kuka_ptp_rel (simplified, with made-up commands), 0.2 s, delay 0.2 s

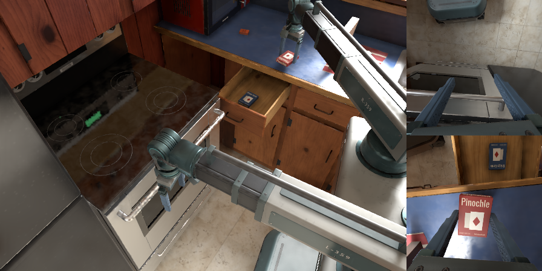R joints 55 138 109 0 -90 57, 426 -698 204, 0 0 -100, 93 -37 0, 61. L joints -7 39 79 0 -90 7, 565 105 204, 0 0 -100, 0 100 0, 80. Torso joints 563. Camera 279 473 1012, 29 -58 -76, -91 -41 -3

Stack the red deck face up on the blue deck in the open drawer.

R: PTP_REL {A1 -1.99, A2 -1.3, A3 -1.2, A4 0.00, A5 -0.08, A6 1.00}
R: GRIP(55.8)
